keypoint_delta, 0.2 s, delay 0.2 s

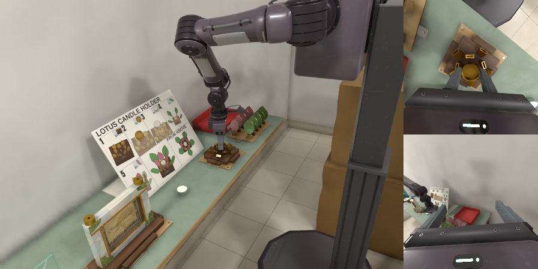R 438 316 1518, -99 12 -4, -3 13 99, 110. L 24 647 1080, 0 100 0, -9 0 -100, 42. Base. Camera 713, -4 48 87, 100 9 0

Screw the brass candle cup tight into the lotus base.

R500500500499500499499500499 L500500500499501489500501511
